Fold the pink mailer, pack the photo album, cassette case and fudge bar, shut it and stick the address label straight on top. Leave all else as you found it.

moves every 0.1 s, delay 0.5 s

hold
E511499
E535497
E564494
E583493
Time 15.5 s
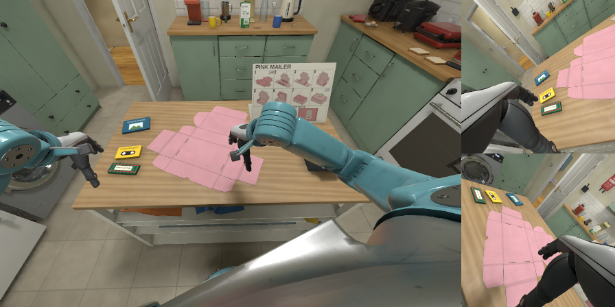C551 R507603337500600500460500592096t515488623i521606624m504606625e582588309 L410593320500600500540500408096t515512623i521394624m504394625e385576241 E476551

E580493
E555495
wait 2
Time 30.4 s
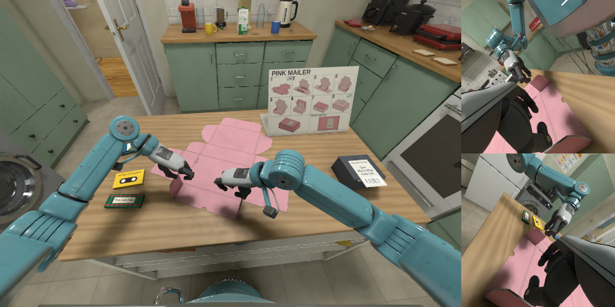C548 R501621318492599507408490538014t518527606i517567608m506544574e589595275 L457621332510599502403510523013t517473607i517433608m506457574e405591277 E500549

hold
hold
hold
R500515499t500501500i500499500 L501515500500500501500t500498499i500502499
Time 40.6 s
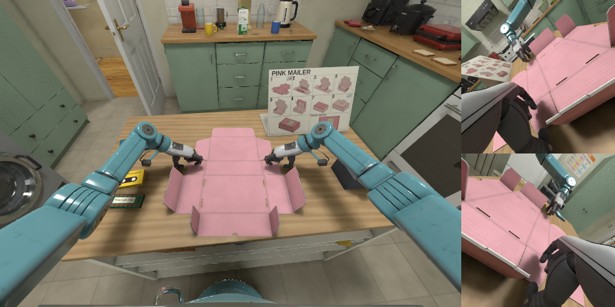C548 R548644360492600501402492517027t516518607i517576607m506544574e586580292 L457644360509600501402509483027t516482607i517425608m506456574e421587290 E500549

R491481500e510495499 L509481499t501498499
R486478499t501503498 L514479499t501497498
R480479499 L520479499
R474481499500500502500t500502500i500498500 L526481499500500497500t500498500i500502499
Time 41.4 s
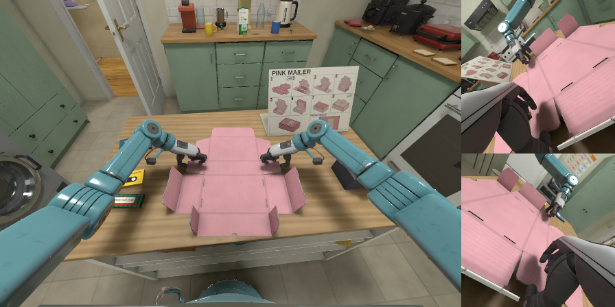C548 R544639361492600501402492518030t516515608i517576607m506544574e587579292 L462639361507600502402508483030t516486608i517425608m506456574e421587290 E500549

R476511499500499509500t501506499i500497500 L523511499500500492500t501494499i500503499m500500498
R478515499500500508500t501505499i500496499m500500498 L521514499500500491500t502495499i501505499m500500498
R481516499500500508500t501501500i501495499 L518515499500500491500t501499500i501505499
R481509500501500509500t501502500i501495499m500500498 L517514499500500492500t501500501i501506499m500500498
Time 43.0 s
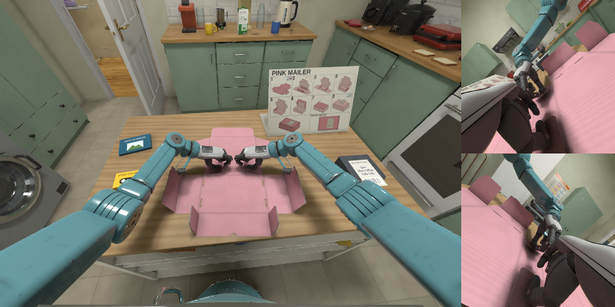C548 R513642360463593506409462516009t517529605i518561606m506544570e572587291 L493642360537593506409537484005t517468605i519441606m506456569e437591290 E500549

R525466480500496490500m500500502 L474466480500503510500
R532474473501495490500m500500501 L468476472501505510500
R536481468501494490500 L465481468501506510500
R537484467501494490500 L464484467501506510500
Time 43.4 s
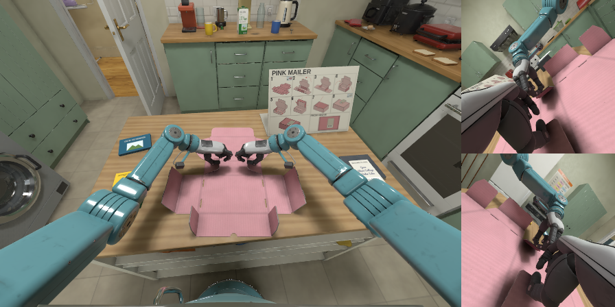C548 R514632360469595506407469517002t518534605i519558606m506544569e578585291 L491632360531595506406532484005t517468607i518439608m507457573e433591289 E500549

R536485467501494490500 L463485467501506510500
R528488474501495492500 L471489474500505508500
R514495487 L485495487500503504500
hold
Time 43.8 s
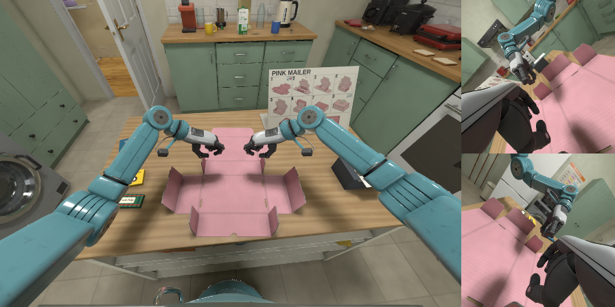C548 R525617352483598505402482512007t517532607i518563608m506544574e593578289 L481617352517598506402518488006t517468607i518437608m507457575e421591287 E500549

R501501501
hold
hold
Lt501503504i499496506m499500504
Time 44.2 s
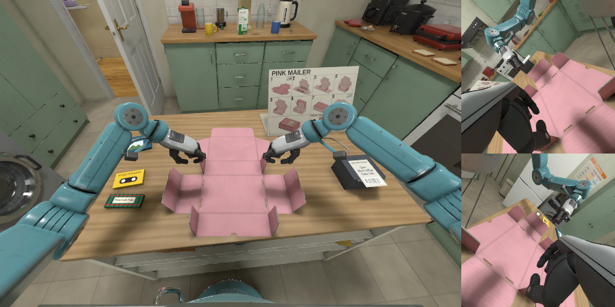C548 R539610339496600507400496505007t517532607i518563608m506543574e607573282 L466610340504600508400504496006t517468607i518437608m507457575e409590282 E500549

Lt501514513i499483515m499495521
Lt501531517i501468516m497473542
Lt499534512i504467509m497448544
Lt498526504i505476500m498449526
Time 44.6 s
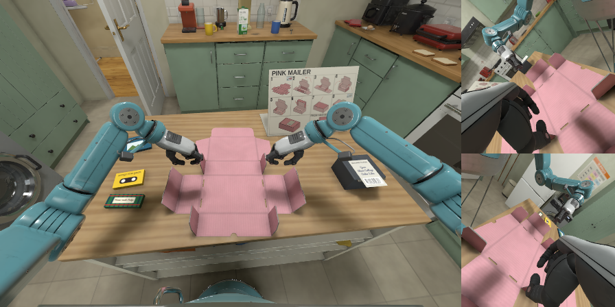C548 R540610338497600507400497504007t517532607i518563608m506543574e608573281 L465610339503600508400503497006t517468607i518437608m507457575e408590281 E500549

Lt497514499i503489498m501467508
Lt498507499m501482500
Lt499504499
hold
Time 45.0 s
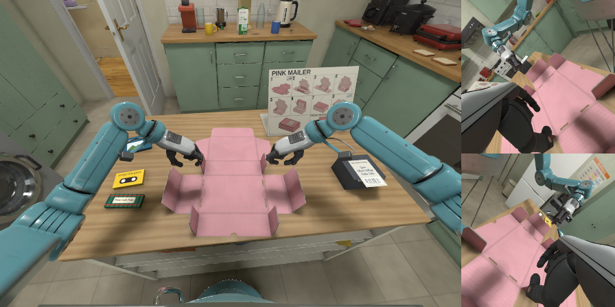C548 R540610339497600507400496504007t517532607i518563608m506543574e608573281 L465610339503600507400503497034t519483620i517418624m505451599e408590281 E500549

hold
Rt501497504i499504506m500500504
Rt501486514i498517516m499502520
Rt501469518i500531517m497522542
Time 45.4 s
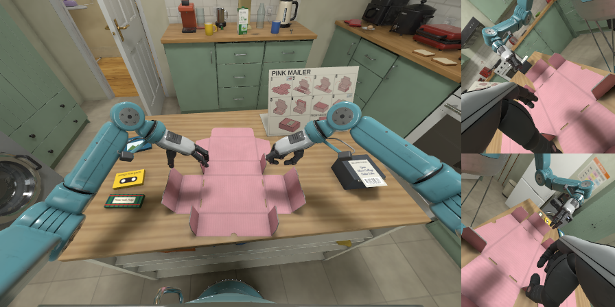C548 R540610339497600507400496504007t517532607i518563608m506543574e608573281 L465610339503600507400503497096t516510624i521394624m504398626e408590281 E500549

Rt499466512i502533509m498555544
Rt498473503i505524500m499553528
Rt497486498m500538508
Rt498493498m500517500
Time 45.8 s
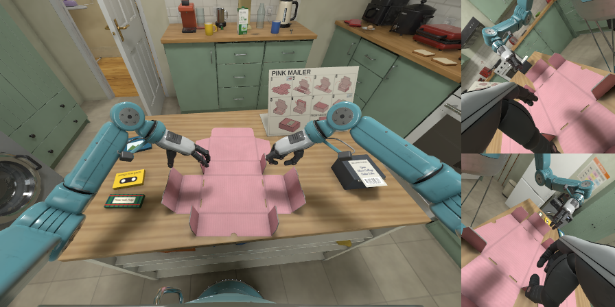C548 R540610339497600507400496504010t518529609i517566612m506543577e608573281 L465610339503600507400503497096t515512623i521394624m504393625e408590281 E500549

Rm500508499
hold
R500500499t500502501i500498501m500499500 L501500499t500499501i500501501m500501500
R499500496500500499500 L505501498
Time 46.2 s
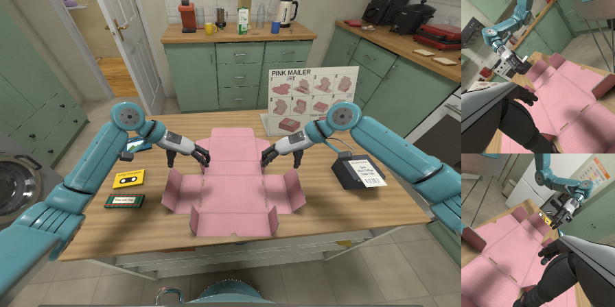C548 R540610339497600507400496504086t517495625i519602625m504589625e608573281 L465610339503600507400503497096t515512623i521394624m504393625e408590281 E500549

R498501491500500498500t500504501m500497500 L510502496499500501500t500498501i500502501m500503500
R497501489501500497500i500497501m500499500 L513502496t500495502i500503501m500501500
R497501489t500512502i500491502m500495500 L513502496499500501500t500498501i500501500m500502500
R497501488500499498500t500504500i500495500 L513503496499501501500m500502500
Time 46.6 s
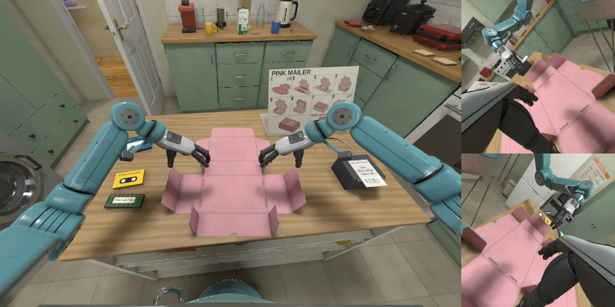C548 R540610339497600507400496504096t515488623i521606624m504606625e608573281 L465610339503600507400503497096t515512623i521394624m504393625e408590281 E500549

R498501488500499498500t500506501i500498500m500498500 L513503495499501501500t499500500i500501500
R498501489500499497500t500515502i500493501m500495500 L513502496499500501500t500496501i500503501
R497501489t500499500i500498500 L513502495499500501500t500492502i500506501m500502500
R497501489500500498500i500499499m500495500 L513502495499501501500t500499500i500501500m500501500
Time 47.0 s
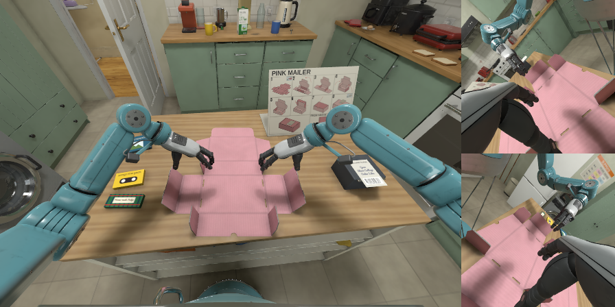C548 R539610335500600507400500504096t515492624i521602625m504603625e609573280 L469611337502600506400502497096t516508624i521397625m504395625e410591282 E500549

R497501488500500497500t500493498i500501499m500495500 L512502496499501501500t500494501i500504500m500503500
R497501489t500499499i500498499m500495500 L512502496t500502499i500499499
R497501489500499498500t500504499i500496500m500495500 L513502496499500501500t500497500i500502500
R498501489500499498500t500502499i500496500m500496500 L513503495t500489501i500508501m500505500
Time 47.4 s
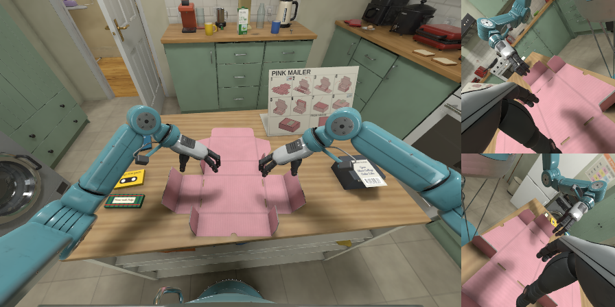C548 R538611330503600508400503503075t515506627i521594627m504597625e610573279 L475612335501600505400501498093t515507625i521400626m504397625e413591283 E500549

R498501488501500497500t500504500i500495500m500495500 L513503495499501501500t500501500i500499500m501500500
R498501488501500497500t500505500 L513503495t500498500i500502500m500502500
R497501489500499498500t500505500i500496500m500495500 L513503496499500501500t500505498i500497499m500502500
R497502489500499498500t500504500i500495500 L513505496499500501500t500501500i500501500m500502500
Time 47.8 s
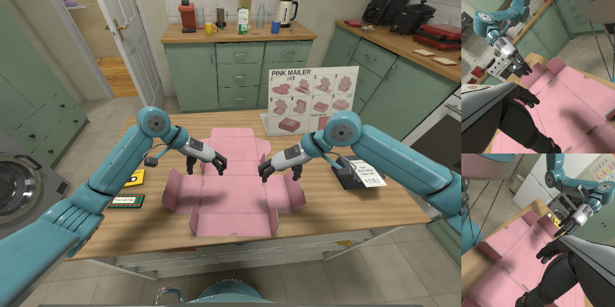C548 R537611326506599508400506502078t515499625i521592625m504591625e611573278 L480613333499600503400499498086t515503625i521403626m504400625e416592283 E500549

R497502489500500498500t500504500m500495500 L513507496t500490501i500507501m500505500
R498501489500500497500t500505500i500495500 L513512496499501500500t500499500i500500499m500501500
R497500488i500495500m500495500e502497500 L512517496499501501500t500492500i500504500m500503500
R497501489500499498500t500504500i500495500 L509521498t500507498i500496499m500499500
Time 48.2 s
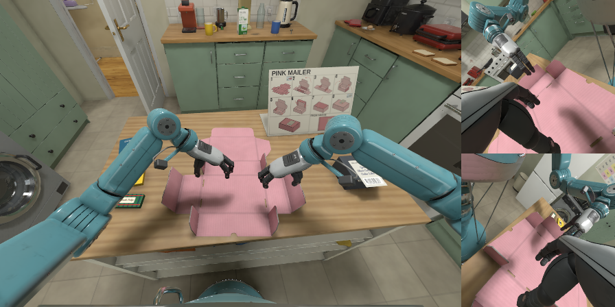C548 R537612321510599509401510502067t515505624i521587625m504586625e612573277 L485614331498600502400498499080t515499626i521406626m504403625e419593284 E500549

R498501489500500497500t500504500i500495500m500495500 L506523499t500505499
R497501489501500497500t500505500i500496500 L504524499m500499500
R497502489501499498500t500504500i501495500m500495500 L503524500
R497503488501499498500t500504500 L503524500
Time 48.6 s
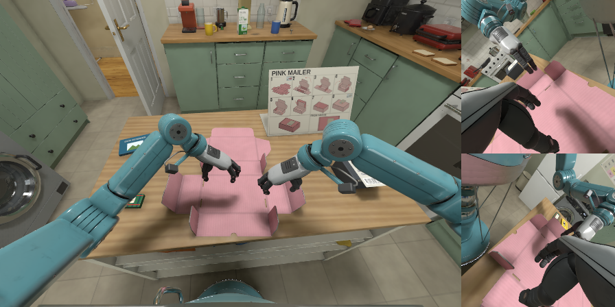C548 R536612316514599509401514501057t515510624i521581625m504581625e612573277 L491618329497600501400497500074t515496626i521409626m504406625e423594284 E500549

R498504489501499498500t500504500i500495500m500495500 L502524500
R498507490503499498500t500505500 L501520500
R498511491505499498500t500505500i500495500m500495500 L501515500
R499519493509498499500t500505500 L501512500
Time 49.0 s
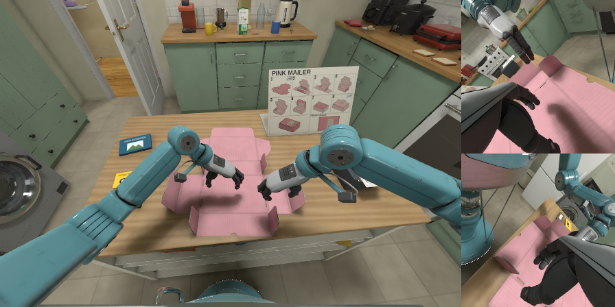C548 R535613311517598510401517501046t515515624i521575625m504575625e612573277 L493628329496600500400496500079t515500625i521406625m504406625e425596282 E500549

R500526495513497500500t500505500i500495500m500495500 L501511500
R500528496514497500500t500505500m500497500 L500511500
R500526496513497500500t500505500i500495500m500495500 L500509500
R500516498509498500500t500505500i500494500m500495500 L499507500
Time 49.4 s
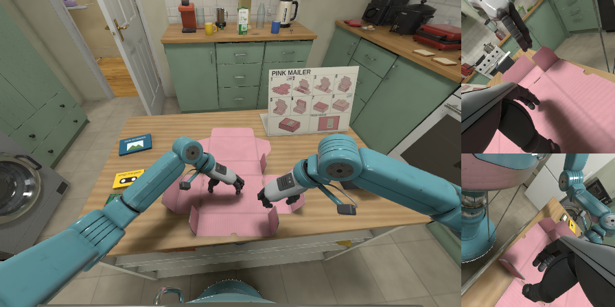C548 R534615307520597514402520500036t515520624i521570625m504570625e612574276 L494637329496600500400496500080t515500625i521406625m504406625e426598280 E500549

R500507500t500505500i500494500m500495500
R500502501501500500500t499505500i500494500m500495500
R500502500t499505500i500494500m500495500 Lm499498501
Rt500505500i500494500m500494500
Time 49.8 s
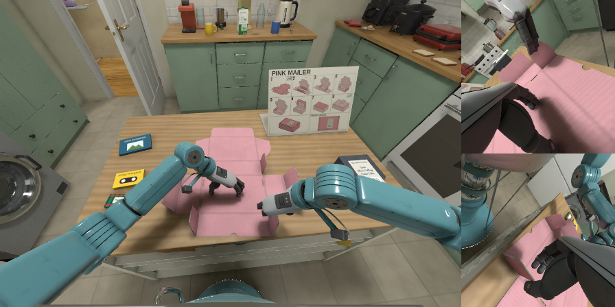C548 R533625306520593531402521500025t516525625i521565626m504565625e614578270 L495641329497600501400497500079t515500625i521406625m504406625e427599279 E500549

R500502500501500500500t500505500i500494500m500494500
Rt500505500m500495500
R501502500t500504499i500495498m500498499 Lm499497502
R501502501t502517494i499488495m500496497
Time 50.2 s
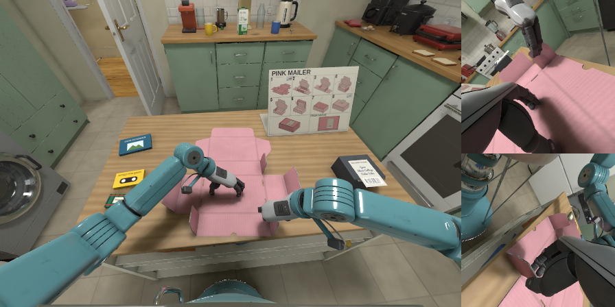C548 R533628306519591537402521500012t515531625i521558626m504558626e615580266 L495641329498600501400498501079t515500625i521406625m505407625e427600278 E500549

R500502501501499500500t504529486i498480490m501492495
R500502501t504533483i497477488m501491495 Lm499496501
hold
Rt504532484i498476488m500490495
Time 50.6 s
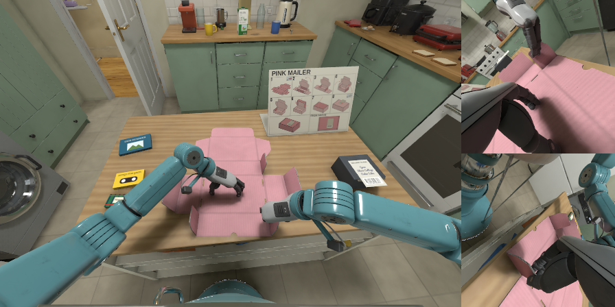C548 R533629305519590538402521500002t515535625i521553626m504552626e615580266 L495641329498600501400498501079t515500625i521406625m504407625e427600278 E500549

Lm498496501
hold
R501502503496501499500 Lm498495501
R500501508489503499500
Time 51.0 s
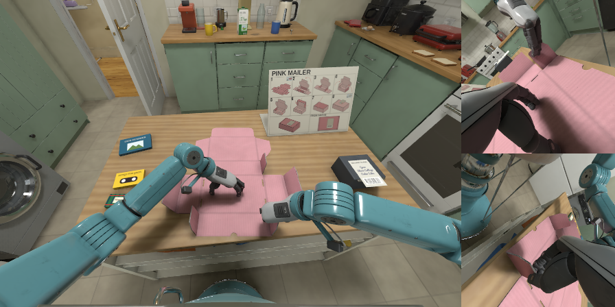C548 R533629306519590539402520500000t516538624i521551626m505550624e615580266 L495641329498600501400498501079t515500625i521406625m504407625e427600279 E500549

R499500513484504499500
R499500516482504499500
R499501516482504499500 Lm499495501
R500502516482504499500
R501503517482504499500
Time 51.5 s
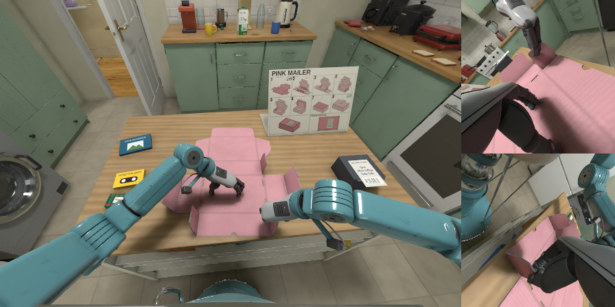C548 R533629306519592535402520500000t516538624i521551626m506550624e615580266 L495641329498600501400498501079t515500625i521406625m504407625e426600279 E500549

R502504517482504499500
R502505517482504500500 Lm499495501
R502506517482504500500
R502508518484504499500
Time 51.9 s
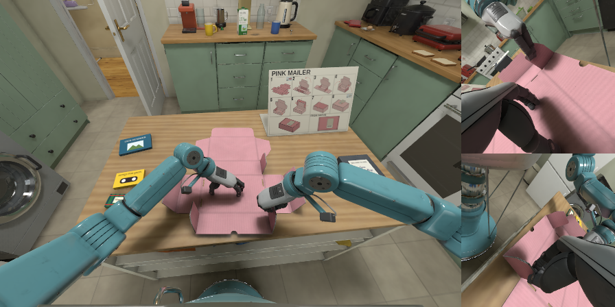C548 R532628310520597511402520500000t516538624i521550625m506550624e610580275 L495641330498600501400498501080t515500625i521406625m504406625e426600279 E500549

R501512521488503499500
R501515521 Lm500494501
R501519519504499500500i498479489m499489494
R502523516511498499500
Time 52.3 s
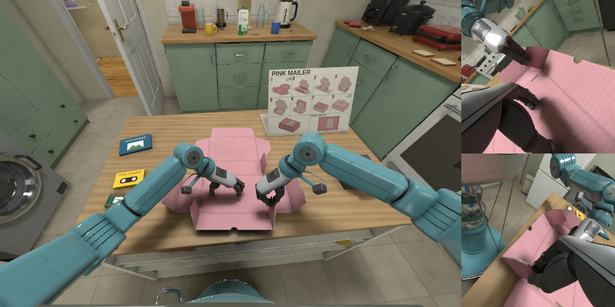C548 R532628315520597484402520500000t515538624i521550625m506550624e603579282 L495641330498600501400498501080t515500625i521406625m504406625e427600279 E500549

R502527513513497499500
hold
R502503499500500500500 Lm499494501
R503491493494501499500
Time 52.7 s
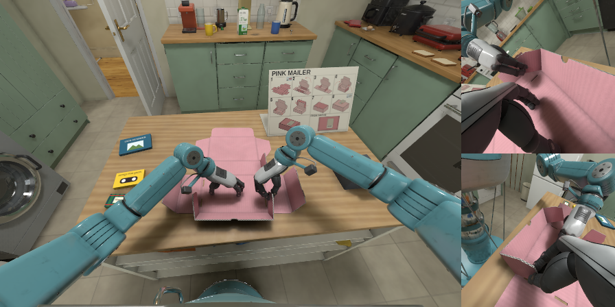C548 R532631322519594470402520500000t514538624i521549625m506551625e595580288 L495641329498600501400498501080t515500625i521406625m504406625e427600279 E500549

R503487489490502499500
R501489489490502500500t503518494i499490496m500495498
R501494493493501500500t499500500i500499500m500500501 Lm498495501
R500497496496500499500t499499500i500501500m500501501 Lm498497501
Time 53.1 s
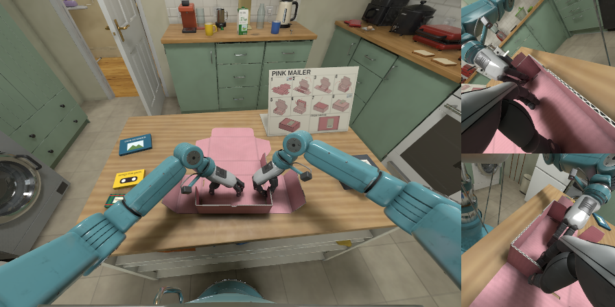C548 R532637327520596482402520500000t514537624i521549625m504550625e594581287 L495641329498600501400498500080t515500625i521406625m505406625e427600278 E500549

R500499497497500499500i500502500m500502501
R500499498t500500499i500505501m500503500 Lm499498501
R501499499498501500500t500499499i500505500m500504500
R500499499t500494499i500510498m500511500 Lm499499501
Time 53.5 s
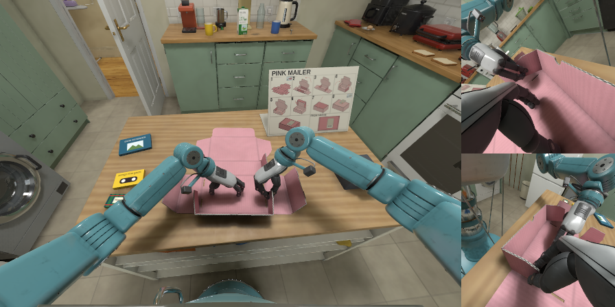C548 R532632322519594471402520500000t515536624i521550625m504550624e594580287 L495641329499600501400499501081t515500625i521406625m504403625e426600278 E500549

Rt501489500i500520499m500513501
R500500500t501492500i501517499 Lm499500501
Rt501498500i501509500m500505500
Rt500502500i500501501
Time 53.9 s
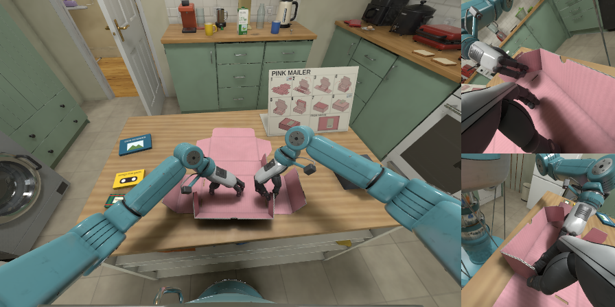C548 R532631321520593468402521500003t514533624i520550625m504552625e594580288 L495641329499600501400499501081t515500625i521406625m504403625e426600278 E500549

R500500502t500500501i500501501m500504500 L498504500t500498500i500503500m500502501
R499497511503502501500t500499500 L495494503497499502500t500497500m500501500
R498495520507504502500t500498500i500502500m500503500 L492482507495499502500t500488501i500508501m500505500
R497494522508505503500t500497500i500503500m500503500 L492472509495500501500t501477499i500515500m500509499
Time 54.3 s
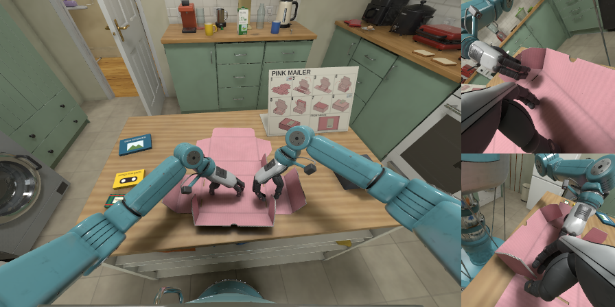C548 R532631321520592467402521500027t515524624i521568625m504565626e594580288 L495641329499600501400499501081t515500625i521406625m504404625e426600278 E500549

R496495519508505503500t500498500i500502500m500502500 L492471509496500500500t501474498i500517499m500510499
R494497514508505503500t500495500i500504500m500504500 L491473510496500500500t499505499i500499499m500502500
R491499509507504502500t500498500i500502500m500502500e502499500 L489476512496500500500t499511500i500495500m500504500
R489501505506504502500t500495500i500505500m500505500 L488480514496500500500
R488501502506503502500t500498500i500502500m500502500 L487485515496500499500t500501500i500502500m500502500
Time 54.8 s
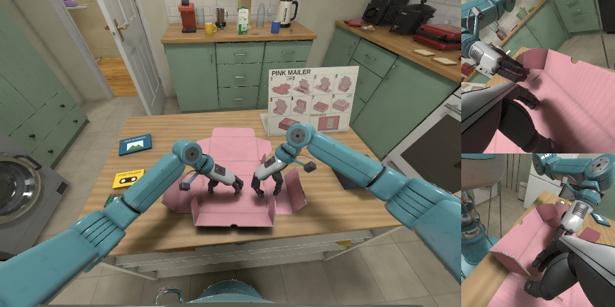C548 R532630325517594470402519504030t515525624i521569626m504569625e594579288 L493638330497600498400497500073t515496625i521410626m504406626e426598280 E500549

R487502499506503503500t500494500i500506500m500506500 L486488517496500499500t500499500i500501500
R485502498506503503500t500498500i500501500m500501500 L485490518496500500500t500492500i500505500m500502500
R485503498505503502500t500494500i500506500m500506500 L485490519496500500500t500498500i500502500
R485504497505503502500t500498500i500502500m500501500 L485491520497500500500t500496500i500505500m500505500
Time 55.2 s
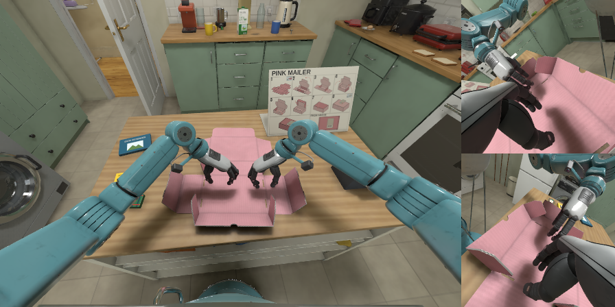C548 R529628331512597480402515513038t515521624i521573626m504573625e594579288 L489626334498600492400498500056t515486624i521418625m504413625e425593286 E500549

R485504496505503502500t501493500i500507500m500506500 L485492520497500500500t500497500i500504500m500505500
R486505496505503502500t501498500i500501500m500501500 L485492519497500500500t500496500i500505500m500505500
R487507497504503501500t500494500i500506500m500506500 L485492519497500499500t500496500i500505500m500505500
R488508497503502501500t500498500i500502500m500502500 L485493519497500500500t500496500i500505500m500505500e504475515
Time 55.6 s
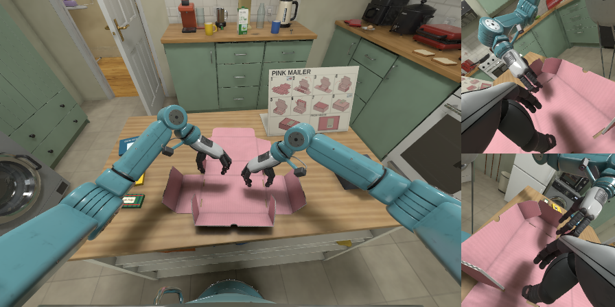C548 R523629332508599488402510518047t515516624i521578626m504578626e595581287 L484621341498599486400499500054t515487624i521419625m504416625e426587292 E500549

R489509497503501501500t500493500i500507500m500507500 L486497518497499500500t500496500i500504500m500505500e506474514
R490510497502501501500t500497500i500502500m500503500 L487502515497499500500t500496500i500505500m500504500e510478512
R491512497t500493500i500506500m500507500 L492514509t500496500m500504500e512487507
R493515497t500497500i500503500m500503500 L497525504t500496500i500505500m500504500e511496503
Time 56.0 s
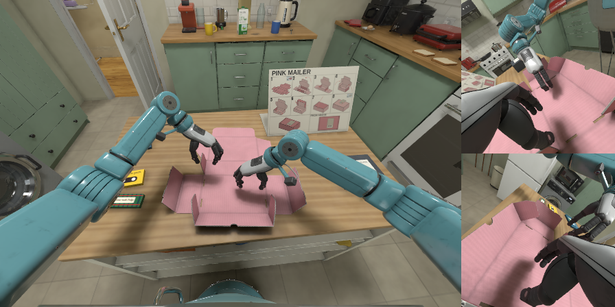C548 R517631331505600494403506523057t515511624i521583626m504582626e593583285 L477617349499598481400499501044t515482624i521425625m504422625e427579297 E500549

R495517498t500495500i500505500m501505500 L499530502t500495500m500504500
R496518499 L500527501t500495500i500505500m500504500
R498512500t500497500m500503500 L500517501t500495500i500505500m500504500
Ri500501499 Lt500495500i500505500m500504500
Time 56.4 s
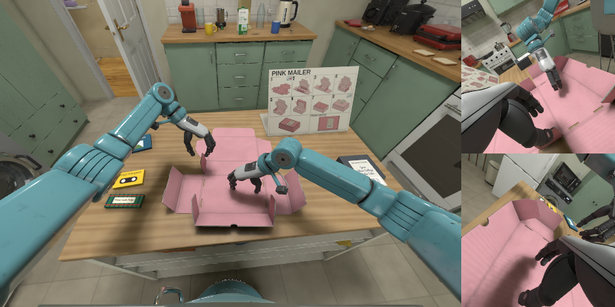C548 R512634330504600498403504526067t515506625i521588626m504588626e591586284 L471616356500597476400500500034t515478625i521431625m504428625e430569303 E500549

Rm499505500 L500502501t499495500i500505500m500504500
L500502501t499495500i500505500m500504500
Ri500501500m499506501 Lt500495500i500505500m500505500
Ri500501500m499507501 L500502501t500495500i500506500m500505500
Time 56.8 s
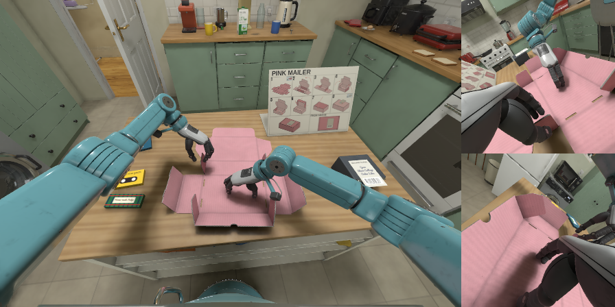C548 R509641329503600499403503526077t515501625i521593626m505591625e589589283 L470626357500597476400500500023t516472625i521436625m504433625e436567305 E500549

Ri500501500m499508502 Lt500495500i500506500m500505500
L500502501t500495500m500505500
Ri500501500m500509502 Lt500500499i500501499m500505500
L500502501t500500499i500501499m500505500
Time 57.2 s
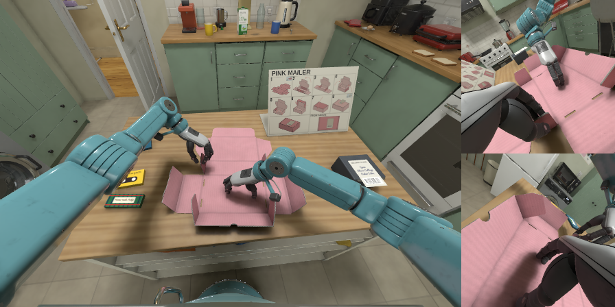C548 R509641329502600499403502526078t515499625i521593625m504591624e589589283 L470628357500597476400500500012t515466625i521442626m504438625e437567305 E500549

Rm500510501 L500503500504500500500t501490497i500507498m500501499
R501506500499500498500i500499500m499511501 L501501496508500500500t502476491i499515494m500504497
Rm499510501 L500500492509500500500t503465484i497522489m501508495
L501500490510500500500t504464482i496524487m501510494
